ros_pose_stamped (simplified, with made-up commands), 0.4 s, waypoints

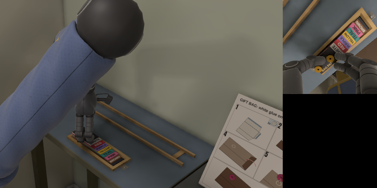R 487 -40 34, 1 -1 -100, -54 -84 0, 23, tips 0 -23 159, 15 22 160, -15 22 160. Base. Camera 90 -1007 775, 46 74 -48, 86 -51 4
pose: {position: {x: 0.4873, y: -0.0397, z: 0.0337}, orientation: {x: 0.960, y: -0.280, z: 0.006, w: 0.002}}
gripper: {position: 0.0227}
thumb: {thumb_x: 0.0000, thumb_y: -0.0235, thumb_z: 0.1586}
index: {index_x: 0.0152, index_y: 0.0219, index_z: 0.1602}
middle: {middle_x: -0.0152, middle_y: 0.0217, middle_z: 0.1599}
base: {forward: 0.0000, left: 0.0000, turn_left: 0.000}

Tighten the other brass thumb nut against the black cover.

pose: {position: {x: 0.4874, y: -0.0397, z: 0.0339}, orientation: {x: 0.960, y: -0.280, z: 0.006, w: 0.002}}
gripper: {position: 0.0115}
thumb: {thumb_x: 0.0000, thumb_y: -0.0194, thumb_z: 0.1586}
index: {index_x: 0.0152, index_y: 0.0149, index_z: 0.1603}
middle: {middle_x: -0.0152, middle_y: 0.0148, middle_z: 0.1600}
